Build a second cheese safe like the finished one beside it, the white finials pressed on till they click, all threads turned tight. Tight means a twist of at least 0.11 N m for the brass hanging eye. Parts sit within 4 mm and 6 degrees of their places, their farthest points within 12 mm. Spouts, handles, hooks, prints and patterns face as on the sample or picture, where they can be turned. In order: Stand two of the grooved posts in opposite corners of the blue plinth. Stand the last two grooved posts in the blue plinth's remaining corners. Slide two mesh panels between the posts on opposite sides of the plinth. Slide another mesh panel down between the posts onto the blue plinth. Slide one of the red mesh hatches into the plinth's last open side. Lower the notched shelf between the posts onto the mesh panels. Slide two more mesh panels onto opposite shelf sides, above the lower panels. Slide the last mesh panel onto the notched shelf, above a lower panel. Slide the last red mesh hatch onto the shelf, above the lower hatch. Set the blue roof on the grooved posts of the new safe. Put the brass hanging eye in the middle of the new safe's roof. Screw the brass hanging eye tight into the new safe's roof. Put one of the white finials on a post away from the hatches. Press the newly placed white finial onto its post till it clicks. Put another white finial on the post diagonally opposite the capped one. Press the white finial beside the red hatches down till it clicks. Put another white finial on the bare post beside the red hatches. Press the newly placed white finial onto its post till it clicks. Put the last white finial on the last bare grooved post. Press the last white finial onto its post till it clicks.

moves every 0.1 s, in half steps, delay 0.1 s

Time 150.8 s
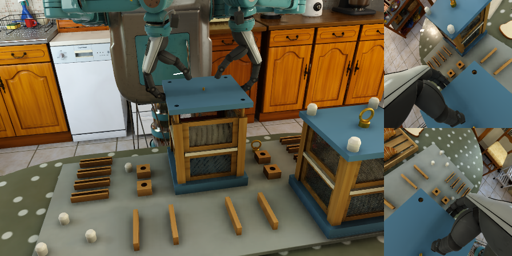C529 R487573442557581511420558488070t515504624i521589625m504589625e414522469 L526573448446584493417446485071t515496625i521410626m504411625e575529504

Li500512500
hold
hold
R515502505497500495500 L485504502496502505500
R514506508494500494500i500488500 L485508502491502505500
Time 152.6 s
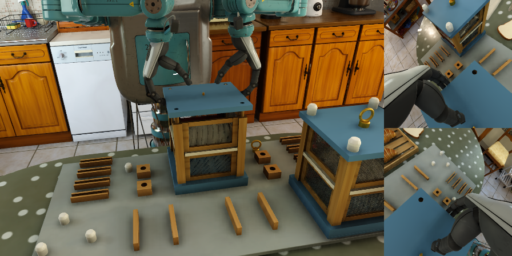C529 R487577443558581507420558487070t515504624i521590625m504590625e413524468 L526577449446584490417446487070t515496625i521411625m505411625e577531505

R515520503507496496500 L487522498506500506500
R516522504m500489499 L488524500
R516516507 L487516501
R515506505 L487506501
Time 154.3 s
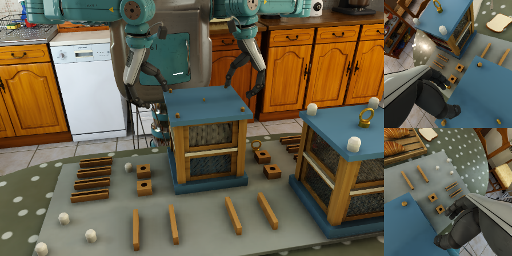C529 R472580443547585525425553461049t515516625i521579625m504581625e402525468 L531580456453588507413453516053t515481624i521413625m504413625e581532509

R441496502489432513500t500494500 L501492530488562484500t500498500i500512500m500512500
R446496504487432513500 L500492528486562485500t500498500i500512500m500512500
R447496505485432511500 L498492529485562486500t500498500i500512500m500512500
R447494505484432509500m500501500 L500494528484562489500i500505500m500505500
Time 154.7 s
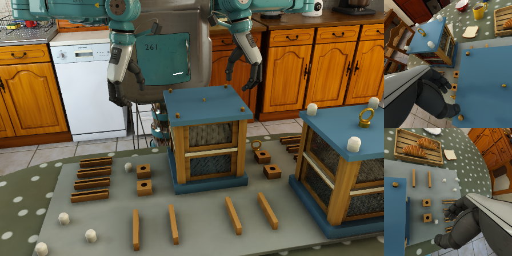C529 R458579444522591535449541424048t515515624i521578625m504579625e392523471 L531578463470594516425467558038t516478624i521425625m504425625e585529513

R447496505482432506500e434494525 L500494528482562492500t500498500i500505500m500505500
R449496504483432503500 L501494530480562493500t499500500i500501500m500501500
R448496507483432503500 L502492531481562495500t500499500i500502500e539502558
R448496507484432500500 L501494534480562498500t500499500i500502500m500501500
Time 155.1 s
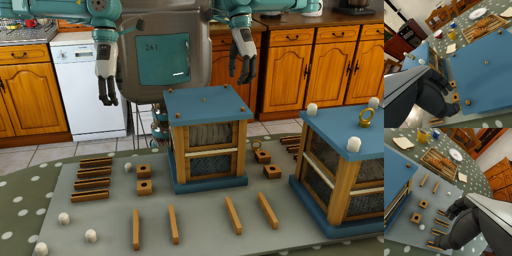C529 R446578445502596529492529404050t515514624i521579625m504579625e379522476 L532577469484598513458482589031t515476624i521430625m504431625e591530521

R446496506484430496500 L502492536479562501500t500498500
R442496508484430496500 L504492539480562502500t499500500i500501500m500500501
R438496509484432493500 L505492536484552505500t500499500m500500501
R435496508485432490500 L504494530489540504500m500501500
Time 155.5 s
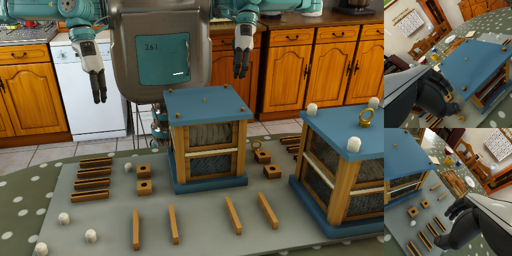C529 R434577446493599514541516410050t515514624i521579625m504579625e361527486 L533575477488599504502496600029t515475624i521432625m504431626e600533537

R430496507487434489500 L502498520495524503500m500501499
R425496507489434490500
R431498506492446491500
R446498504493462492500
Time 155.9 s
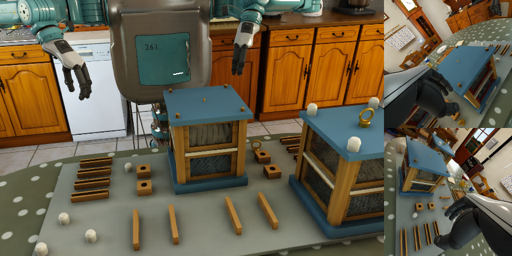C529 R417576447498600501581502441050t515514624i521579625m504579625e344534506 L533575480486599502517500599028t515475624i521432625m504432625e603535547

R469498502495480496500
R488498500499492498500
hold
hold
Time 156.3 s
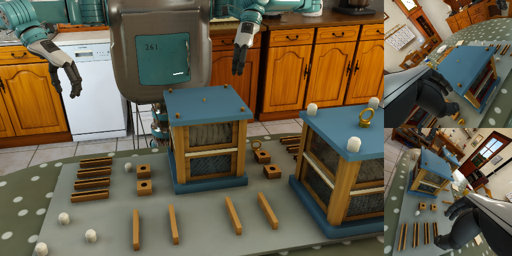C529 R413576447500600500586499449050t515514624i521579625m504579625e342535509 L533575480486599503516500599028t515475624i521432625m504432625e603535546

hold
B504505500
B513516500
B522527500
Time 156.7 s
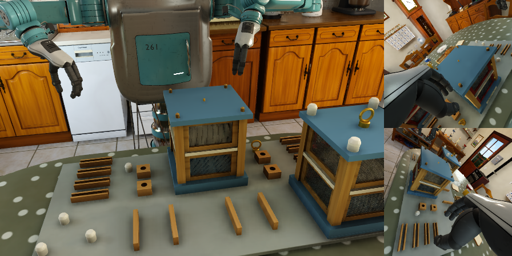C529 R416576446501600499586499449050t515514624i521579625m504579625e346535507 L535574479487599502516500599028t515475624i521432625m504432625e606534545

B527533499
B526532499
B519523500
B508510500
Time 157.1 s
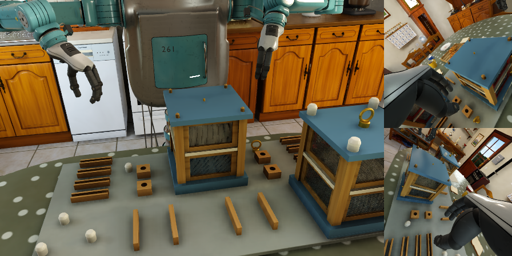C529 R432576437500600500586500449050t515514624i521579625m504579625e360535499 L552575469486599503516500599028t515475624i521432625m504432625e621535536

L495496503
hold
hold
hold
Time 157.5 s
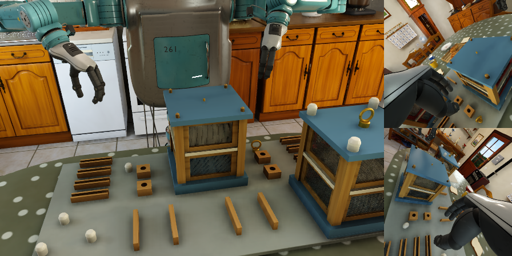C529 R431576437500600500586500449050t515514624i521579625m504579625e360535499 L551574470486599503516500599028t515475624i521432625m504432625e621534536

hold
R498500501
hold
hold
